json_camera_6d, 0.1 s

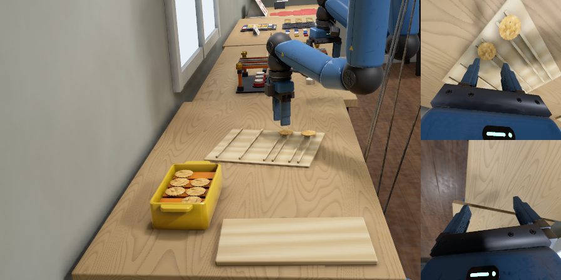R 396 -277 1912, 0 91 43, -94 14 -30, 94. L 216 -64 1633, 7 94 33, 24 30 -92, 48. Base. Camera 568, -7 -94 -33
{"right": {"position": [0.396, -0.277, 1.912], "rotation": [0.328, 0.401, -0.855, -0.945, 0.141, -0.296], "gripper": 0.094}, "left": {"position": [0.216, -0.064, 1.633], "rotation": [0.967, -0.144, 0.209, 0.244, 0.301, -0.922], "gripper": 0.048}, "base": [0.000, 0.000, 0.000]}

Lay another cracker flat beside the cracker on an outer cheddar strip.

{"right": {"position": [0.396, -0.277, 1.912], "rotation": [0.328, 0.401, -0.855, -0.945, 0.140, -0.297], "gripper": 0.094}, "left": {"position": [0.224, -0.069, 1.648], "rotation": [0.964, -0.151, 0.217, 0.254, 0.304, -0.918], "gripper": 0.048}, "base": [0.000, 0.000, 0.000]}
